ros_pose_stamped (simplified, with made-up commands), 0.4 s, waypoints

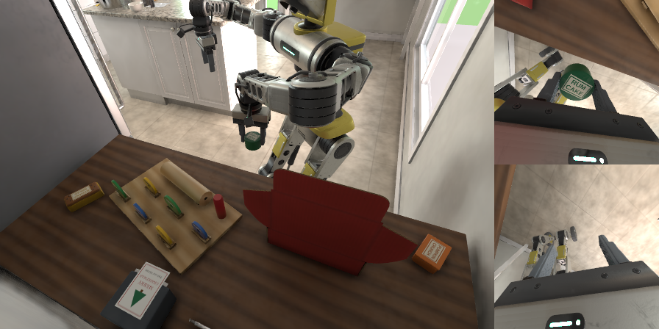R 310 -298 1054, 0 0 -100, 0 -100 0, 80. L 299 112 954, 0 0 -100, 76 -65 0, 58. Base. Camera 551 740 1519, -24 -66 -71, -92 39 -6
right_pose: {position: {x: 0.3098, y: -0.2983, z: 1.0541}, orientation: {x: -1.000, y: -0.001, z: 0.001, w: 0.001}}
right_gripper: {position: 0.0800}
left_pose: {position: {x: 0.2987, y: 0.1119, z: 0.9536}, orientation: {x: 0.909, y: 0.416, z: 0.000, w: 0.000}}
left_gripper: {position: 0.0575}
base: {forward: 0.0000, left: 0.0000, turn_left: 0.000}

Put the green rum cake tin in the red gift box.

right_pose: {position: {x: 0.3101, y: -0.2993, z: 1.0531}, orientation: {x: -1.000, y: -0.001, z: 0.001, w: 0.002}}
left_pose: {position: {x: 0.3002, y: 0.1102, z: 0.9536}, orientation: {x: 0.909, y: 0.416, z: -0.001, w: 0.000}}
left_gripper: {position: 0.0555}
base: {forward: -0.0005, left: -0.0002, turn_left: 0.045}
